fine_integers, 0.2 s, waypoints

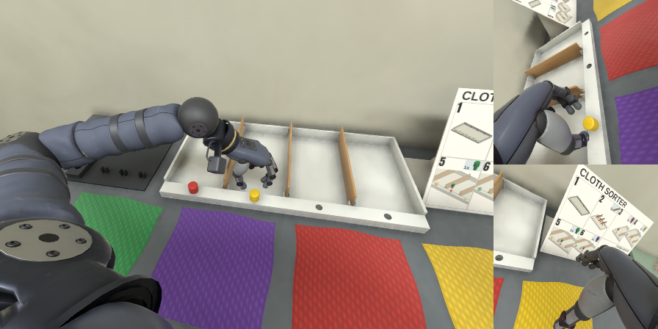R 527 -246 189, 0 0 -100, 100 0 0, 96, tips 15 -12 123, 21 106 124, 4 106 125, -13 107 122, -28 104 102. L 434 218 81, 0 0 -100, -69 72 0, 37, tips 15 -21 124, 23 -74 125, 6 -74 125, -10 -40 66, -21 -39 59. Base. Head 32 46. Camera 118 42 519, 59 37 -72, 53 -85 0
52669,-24627,18866,-22208,-22212,7,9600,1493,-1204,12306,2111,10564,12424,394,10632,12533,-1255,10668,12163,-2814,10436,10223,43361,21767,8125,-11739,29117,-9,3748,1504,-2131,12415,2319,-7397,12521,579,-7360,12493,-967,-4008,6558,-2102,-3945,5943,0,0,0,5567,8021

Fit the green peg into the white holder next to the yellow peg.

52681,-24615,18862,-22209,-22212,6,9600,1492,-1200,12307,2112,10562,12425,393,10631,12533,-1256,10666,12164,-2814,10434,10224,45169,23828,9313,-10815,29383,14,3258,1504,-2231,12415,2327,-7197,12521,679,-7160,12493,-967,-4008,6658,-2168,-3946,5960,-3,0,0,5545,8019
